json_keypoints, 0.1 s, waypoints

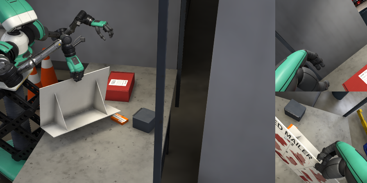R 520 -285 1104, -28 19 -94, 79 -52 -34, 0, tips 20 43 123, 25 56 125, 5 53 123, -10 43 56, -22 41 51. L 567 254 1118, 50 -9 -86, -85 15 -50, 36, tips 15 -22 124, 24 -72 125, 6 -72 125, -10 -40 66, -21 -39 60. Base. Camera 1120 -1942 2071, -14 84 -52, 99 16 0
{"right": {"points": [553.7, -307.6, 1216.8, 512.1, -279.7, 1107.3, 527.8, -290.0, 1100.5], "thumb": [20.0, 43.1, 123.1], "index": [24.8, 55.7, 124.7], "middle": [4.8, 52.7, 122.5], "ring": [-9.8, 43.2, 56.1], "little": [-21.8, 41.4, 51.0]}, "left": {"points": [507.9, 264.6, 1221.3, 543.6, 257.9, 1103.6, 591.2, 249.7, 1131.7], "thumb": [15.1, -21.5, 124.3], "index": [23.9, -72.4, 125.1], "middle": [5.9, -72.5, 125.3], "ring": [-9.7, -40.4, 65.8], "little": [-21.2, -39.4, 59.8]}, "base": [0.0, 0.0, 0.000]}

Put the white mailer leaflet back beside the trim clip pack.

{"right": {"points": [555.8, -305.3, 1216.0, 512.6, -279.9, 1106.5, 528.8, -289.3, 1099.7], "thumb": [19.3, 75.6, 104.6], "index": [19.5, 36.0, 115.1], "middle": [4.9, 42.6, 116.9], "ring": [-10.0, 43.0, 55.8], "little": [-21.0, 41.0, 52.3]}, "left": {"points": [507.9, 265.6, 1221.6, 543.2, 258.2, 1103.8, 590.4, 249.6, 1131.5], "thumb": [15.4, -21.7, 124.2], "index": [23.1, -71.7, 125.5], "ring": [-9.8, -39.8, 65.6], "little": [-21.5, -39.5, 58.1]}, "base": [-0.2, 0.2, 0.000]}
